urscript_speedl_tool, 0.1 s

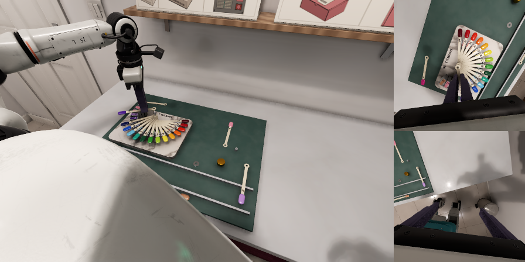R 286 200 1, 0 100 0, 73 0 -69, 128. L -191 398 498, 0 100 0, 20 0 -98, 8. Base. Camera 501, 0 72 69, 100 0 0

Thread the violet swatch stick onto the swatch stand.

speedl(in_tool([0.000, 0.000, 0.000, 0.00, 0.00, 0.00]), a=5) # right
rq_move(0) # right
speedl(in_tool([0.000, 0.000, 0.017, 0.00, 0.00, 0.00]), a=5) # left
rq_move(255) # left
set_base([0.000, 0.000, 0.00])
